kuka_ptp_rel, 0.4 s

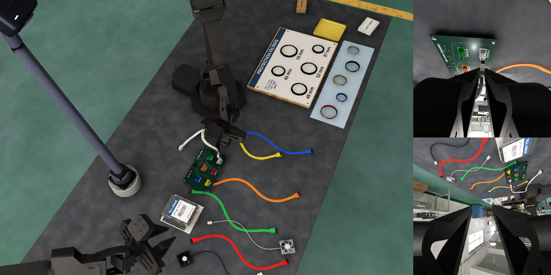R joints 45 -11 117 49 32 -63, 310 -103 236, 22 79 -56, -96 26 -1, 29. L joints 42 -17 148 36 31 -69, 222 243 59, 8 -48 -87, 99 14 1, 5. Camera 643 -285 1234, -35 40 -85, 82 57 -7

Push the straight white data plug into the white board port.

L: GRIP(0.0)
